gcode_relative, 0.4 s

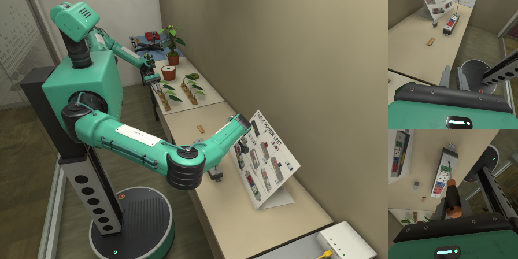R 564 -153 218, -34 40 -85, -74 -67 -2, 32. L 306 488 208, 29 -77 -56, -93 -36 0, 16. Base. Camera 362 -911 942, 10 78 -62, 99 -16 -4

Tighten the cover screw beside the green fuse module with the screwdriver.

T1 G91 G1 X-1.7 Y0.1 Z0.0 A-0.1 B0.1 C-15.7 S0.3
